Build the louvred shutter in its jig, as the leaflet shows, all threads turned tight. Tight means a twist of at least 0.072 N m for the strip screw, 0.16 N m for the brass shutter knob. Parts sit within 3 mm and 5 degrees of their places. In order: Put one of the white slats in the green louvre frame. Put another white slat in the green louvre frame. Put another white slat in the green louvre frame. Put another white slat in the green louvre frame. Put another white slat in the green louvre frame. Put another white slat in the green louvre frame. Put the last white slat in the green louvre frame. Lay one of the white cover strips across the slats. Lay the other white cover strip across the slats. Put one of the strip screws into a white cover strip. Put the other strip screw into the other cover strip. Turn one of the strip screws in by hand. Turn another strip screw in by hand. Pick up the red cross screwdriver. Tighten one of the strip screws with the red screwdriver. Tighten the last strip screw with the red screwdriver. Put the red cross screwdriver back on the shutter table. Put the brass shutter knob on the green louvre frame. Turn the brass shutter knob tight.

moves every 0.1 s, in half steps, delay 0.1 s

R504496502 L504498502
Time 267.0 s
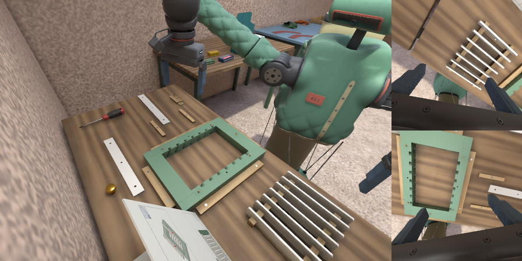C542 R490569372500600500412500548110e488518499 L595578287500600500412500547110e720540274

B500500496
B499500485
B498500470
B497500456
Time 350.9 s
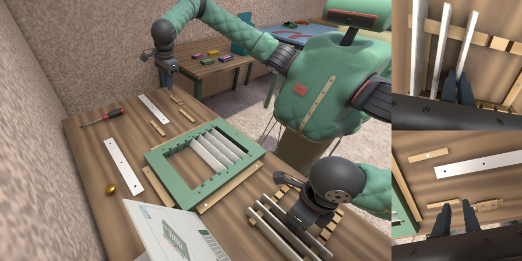C542 R470598426501600499437501578022e505535549 L568628296500600500579500562006e687566254

L502458501
L501446503
L492438512499500502500
L478438526495500504500e467472503
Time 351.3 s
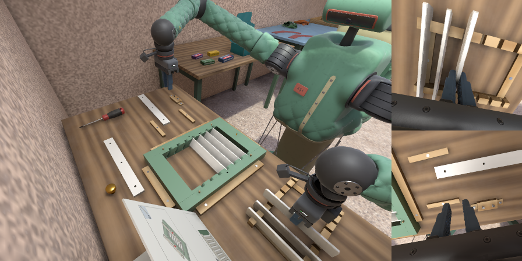C542 R470598426501600499437501578022e505535549 L568620297500600500579500562006e687564254

L457460548491500511500e441464507
L439484568486500515500
L429496580485500516500
L426500585484500518500
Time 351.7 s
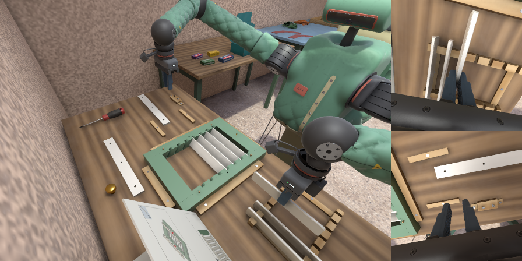C542 R470598426501600499437501578022e505536549 L558614307492599492578511561006e678557256

L426500585485500519500e394478517
L427498586484500521500e391470525
L429496583485500519500
L429498583485500519500
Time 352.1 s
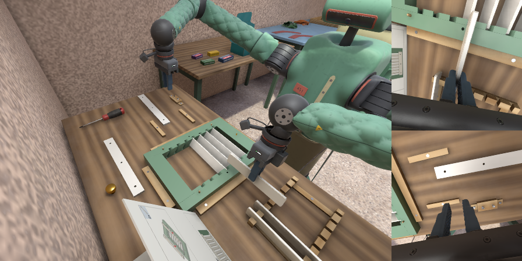C542 R470598426501600499437501578022e505535548 L542614325479596481575528559006e657551259

L427500584485500519500e383482541
L428498582485500519500e386478547
L427496584484500518500
L431498581484500518500
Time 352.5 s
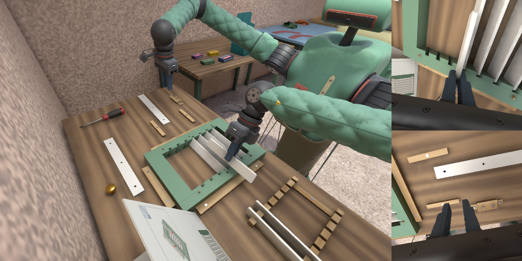C542 R470598426501600499437501578022e505535549 L524614344466589469570546555006e628545270

L434502572486500517500
L441510557487500516500e412500550
L456522524493500510500e443510532
L469532499
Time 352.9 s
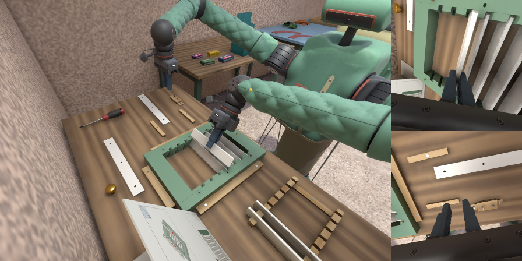C542 R470598426501600499437501578022e505535548 L513616356458583462565556551006e613544279

L486524489
hold
L503496499
hold
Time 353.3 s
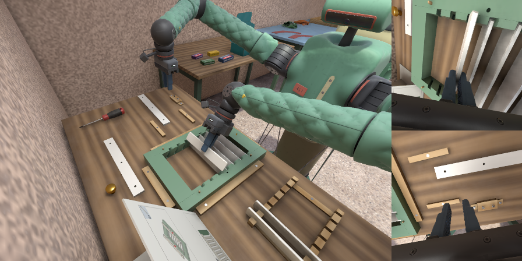C542 R470598426501600499437501578022e505535548 L509620355457582462565557551006e610546280

L503498499
L499506494
L495514492499500502500
L494512494
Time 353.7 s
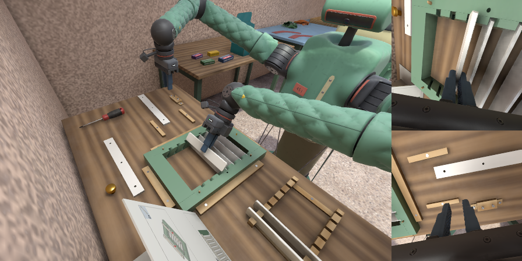C542 R470598426501600499437501578022e505535548 L509622354457582462565557551006e610546280

L496504500
L496502500502502501500
L497506498503504502500
L494516491503504502500
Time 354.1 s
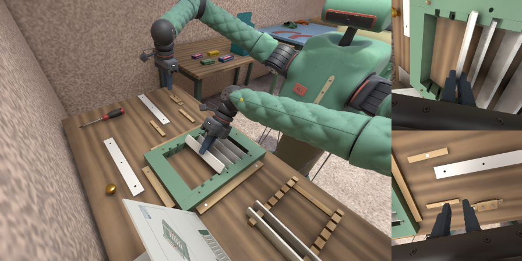C542 R470598426501600499437501578022e505535548 L507624354456582463565558550006e610549279

L492522487503502502500
L488526485
L487524487
L493514493
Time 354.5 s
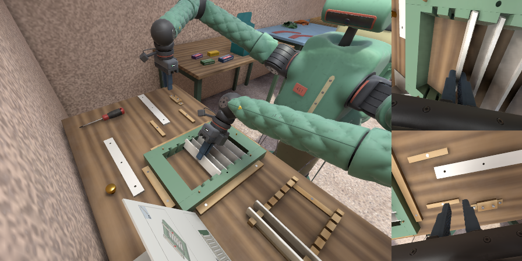C542 R470598426501600499437501578022e505535548 L505628351455582465565557550006e610552278

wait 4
L503498499
L504498498
hold
hold
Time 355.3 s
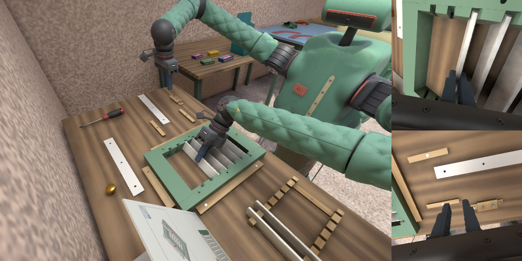C542 R470598426501600499437501578022e505535548 L504630351455582465565557550006e609554278

L504496498500500500510
L504496498500500500508
hold
hold
hold
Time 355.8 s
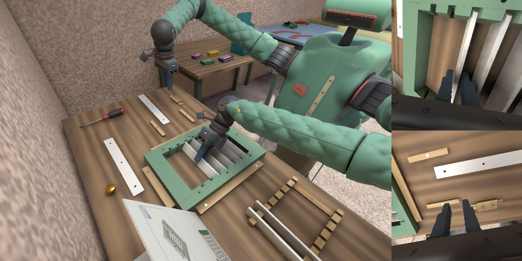C542 R470598426501600499437501578022e505535548 L504630350455582465565557550014e610554278

L502498501
L510482507e498490503
L528454516
L547438509501500498503
L560448482504500493500
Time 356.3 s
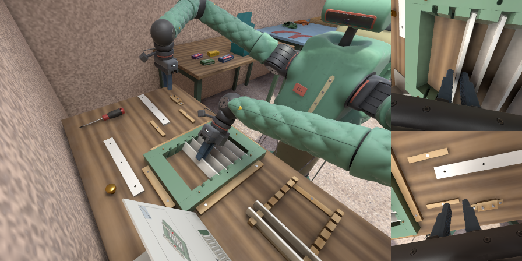C542 R470598426501600499437501578022e505535549 L508624353455582465565557550014e613549277

L566466450509498487504
L571478424509498482500e584502455
L574486412510498480500e594504454
L575486410510498480500e598510456
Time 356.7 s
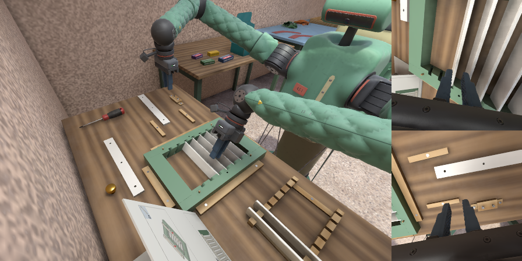C542 R470598426501600499437501578022e505535548 L521618341463588469569548553018e631547268

L577488411511498479503e594518461
L575486410511500479500e598518463
L575486410510500480500e593518470
L574486412510498480500e587518476
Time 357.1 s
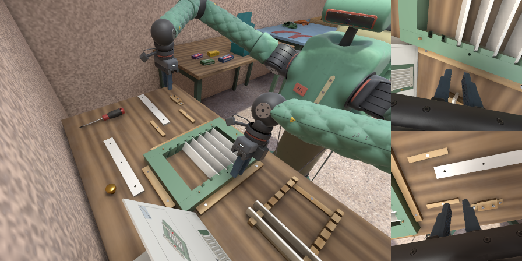C542 R470598426501600499437501578022e505535549 L536616323476594476575533557021e653550261

L574486412510498480500e585520479
L575486410510498480500e579520485
L574486412510498480504e575520487
L575486410510498480500e570520491
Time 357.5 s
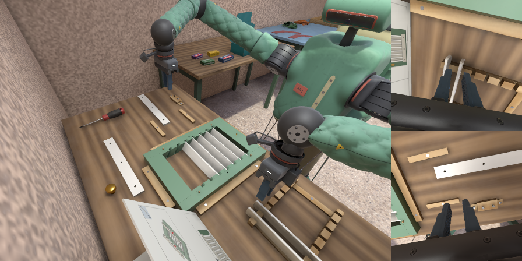C542 R470598426501600499437501578022e505536549 L549614307488598483578520560021e668553257

L575484410510498480505e566518493
L577484411510498480500e563518495
L559486431508498484500
L532492466504500491500
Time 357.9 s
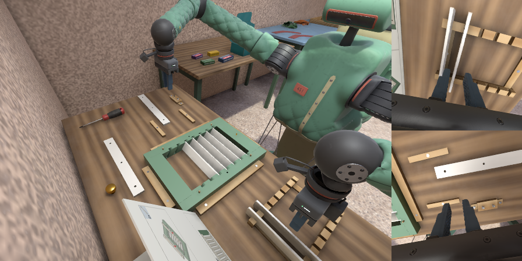C542 R470598426501600499437501578022e505535549 L564611288502600490579504562026e684556256

hold
L501498503
L501498503
hold
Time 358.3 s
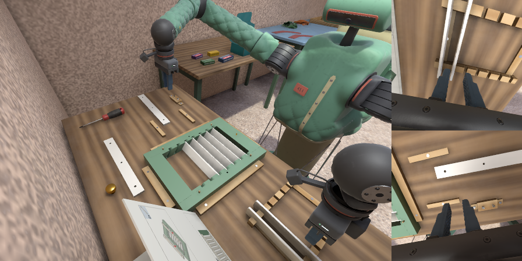C542 R470598426501600499437501578022e505535548 L568611284506600492579500562026e688557256

hold
L501496503
hold
hold
L501498503
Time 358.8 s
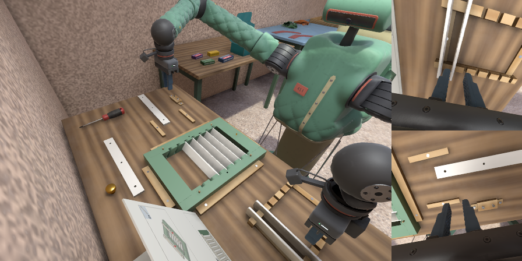C542 R470598426501600499437501578022e505535548 L568610284506600492579500562026e687557256

hold
L498502506500500500497
L482528520506500506500
L467558536511500509500
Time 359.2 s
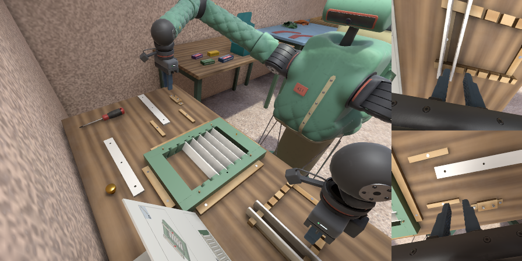C542 R470598426501600499437501578022e505535549 L568611284506600492579500562026e687557256

L464568537511500509500e463524495
L474562529508500505500e470522495
L489546514505500503500e481516497
L498538506
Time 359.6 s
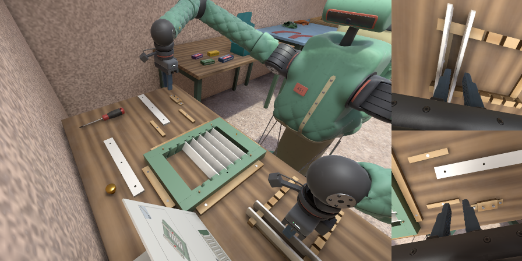C542 R470598426501600499437501578022e505535548 L561623291501600499579500562023e682562255

L502516501
hold
hold
L502498501500500500477
